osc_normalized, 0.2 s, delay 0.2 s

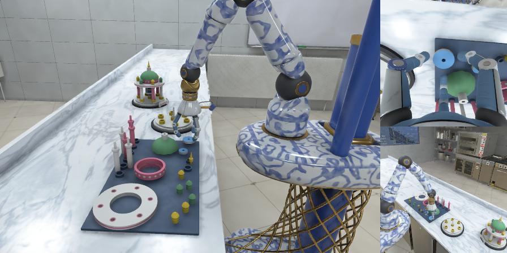R 405 -89 52, 0 0 -100, 44 90 0, 63, tips 0 -40 147, 34 20 147, -34 20 147. Base. Camera 389 849 509, 1 -91 -41, -100 -2 2

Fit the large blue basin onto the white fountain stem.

[0.000, 0.000, -0.076, 0.000, 0.000, 0.000, 0.10, 0.000, 0.000, 0.000, 0.000, 0.000, 0.000, 0.000, 0.000, 0.000, 0.000, 0.000, 0.000]
